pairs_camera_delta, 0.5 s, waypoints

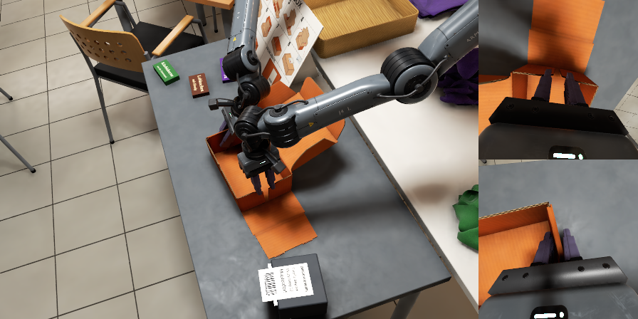R -47 -60 1338, -42 60 68, -33 -80 50, 22. L 66 69 1174, 17 72 67, -91 38 -18, 28. Base. Camera 1052, -11 -61 -79

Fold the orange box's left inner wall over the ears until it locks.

R: position x=+2 y=+2 z=+6 rotation rx=+1.1 ry=+0.0 rz=+0.5 grip=-5 | L: position x=+6 y=+5 z=+7 rotation rx=+0.4 ry=+0.4 rz=-0.3 grip=+2 | base forward=+0 left=+0 turn_left=+0.0
